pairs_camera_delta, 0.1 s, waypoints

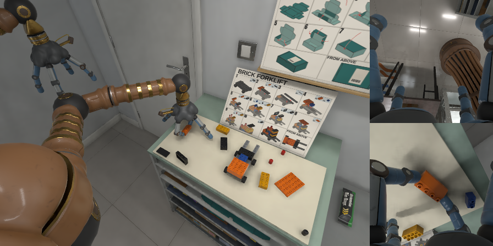R 7 32 976, 9 70 71, 50 -65 57, 60, tips 0 -40 170, 138 0 165, 0 40 171, -138 0 164. L -511 -173 811, 9 70 71, 95 -26 14, 195, tips 0 110 179, 110 0 179, 0 -110 179, -110 0 179. Base. Camera 748, -9 -69 -71

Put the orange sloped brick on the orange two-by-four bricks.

R: position x=+0 y=+0 z=+0 grip=-14 thumb thumb_x=+0 thumb_y=+3 thumb_z=-2 index index_x=-1 index_y=+0 index_z=+1 middle middle_x=+0 middle_y=-5 middle_z=-2 ring ring_x=+2 ring_y=+0 ring_z=+1 | L: position x=+0 y=+0 z=+0 rotation rx=+0.1 ry=+0.1 rz=+0.0 | base forward=+0 left=+0 turn_left=+0.0
